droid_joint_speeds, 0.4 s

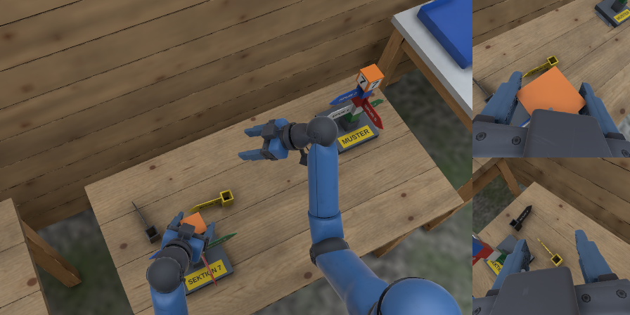R joints 15 31 108 46 -106 -38, 629 -205 394, 49 59 -64, 77 -64 0, 62. L joints -17 8 132 21 -92 -18, 509 3 331, 55 -55 -63, -70 -71 0, 75. Torso joints 666. Base. Camera 129 127 1504, 39 -23 -89, -45 -89 4

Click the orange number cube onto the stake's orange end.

[0.00, 0.00, -0.01, 0.00, 0.00, 0.00, 0.34, 0.00, -0.09, -0.10, 0.00, 0.17, -0.07, 0.30, 0.000, 0.000, 0.000, 0.000]
